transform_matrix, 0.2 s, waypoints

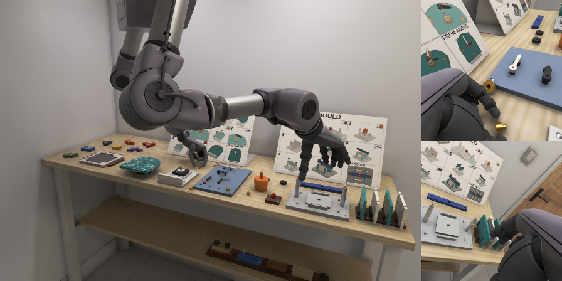R 359 -321 221, 13 3 -99, 96 26 14, 96, tips 15 -12 123, 26 105 124, 5 106 125, -16 106 122, -40 102 103. L 249 302 16, -11 -52 -85, -99 5 10, 13, tips 15 -27 125, 22 -66 126, 5 -43 75, -11 -40 67, -27 -37 60. Base. Camera -177 -902 511, 36 89 -28, 93 -37 2
right matrix: -0.259 0.957 0.132 0.359 0.966 0.257 0.035 -0.321 -0.001 0.137 -0.991 0.221; gripper: 0.096; thumb: 0.015 -0.012 0.123; index: 0.026 0.105 0.124; middle: 0.005 0.106 0.125; ring: -0.016 0.106 0.122; little: -0.040 0.102 0.103
left matrix: 0.012 -0.994 -0.106 0.249 -0.852 0.045 -0.522 0.302 0.523 0.097 -0.847 0.016; gripper: 0.013; thumb: 0.015 -0.027 0.125; index: 0.022 -0.066 0.126; middle: 0.005 -0.043 0.075; ring: -0.011 -0.040 0.067; little: -0.027 -0.037 0.060
base: 0.000 0.000 0.000

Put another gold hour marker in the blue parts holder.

left matrix: 0.016 -0.995 -0.102 0.249 -0.852 0.040 -0.522 0.301 0.524 0.095 -0.847 0.011; middle: 0.005 -0.044 0.075
